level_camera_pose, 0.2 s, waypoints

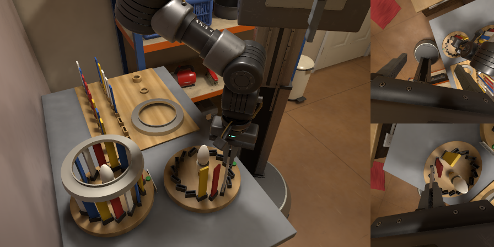R 120 561 468, 0 100 0, -95 0 31, 5. L 288 212 459, 0 100 0, -99 0 14, 110. Base. Camera 759, 0 68 73, 100 0 0
R530640367500600500405500531005 L572553365500600500401500514110 B500500500

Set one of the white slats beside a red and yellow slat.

R530642367499600500405500531000 L572554365
